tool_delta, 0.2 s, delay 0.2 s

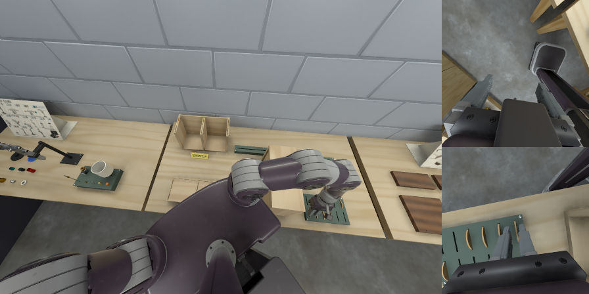R 513 901 91, -4 94 -34, -99 0 11, 18. L -475 658 -192, 0 100 0, 82 0 57, 94. Base. Head -34 60. Camera 1738, 0 87 50, 100 0 0

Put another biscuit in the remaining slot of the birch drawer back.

R498502502500499500500 L500500500500500500500 B500500500
